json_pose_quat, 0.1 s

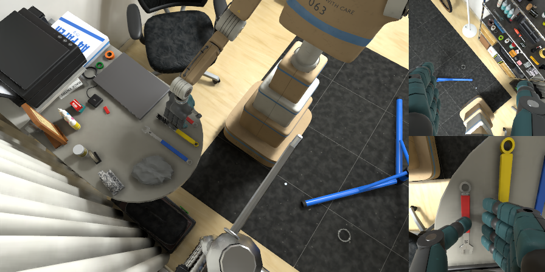R 547 -329 42, 7 0 -100, 100 -6 7, 20, tips 0 -24 180, 43 21 183, 14 21 183, -14 21 183, -43 21 183. L 367 603 844, 29 30 -91, 80 -60 6, 156, tips 0 97 180, 43 -93 183, 14 -93 183, -14 -93 183, -43 -93 183. Camera 948 82 1350, -28 -19 -94, -60 80 2
{"right": {"position": [0.547, -0.329, 0.042], "rotation": [0.025, 0.729, 0.684, 0.025], "gripper": 0.020, "thumb": [0.000, -0.024, 0.180], "index": [0.043, 0.021, 0.183], "middle": [0.014, 0.021, 0.183], "ring": [-0.014, 0.021, 0.183], "little": [-0.043, 0.021, 0.183]}, "left": {"position": [0.367, 0.603, 0.844], "rotation": [0.069, -0.872, -0.442, -0.199], "gripper": 0.156, "thumb": [0.000, 0.097, 0.180], "index": [0.043, -0.093, 0.183], "middle": [0.014, -0.093, 0.183], "ring": [-0.014, -0.093, 0.183], "little": [-0.043, -0.093, 0.183]}}

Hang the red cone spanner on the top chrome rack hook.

{"right": {"position": [0.531, -0.342, 0.043], "rotation": [0.025, 0.732, 0.681, 0.024], "index": [0.043, 0.022, 0.183], "middle": [0.014, 0.022, 0.183], "ring": [-0.014, 0.022, 0.183], "little": [-0.043, 0.022, 0.183]}}
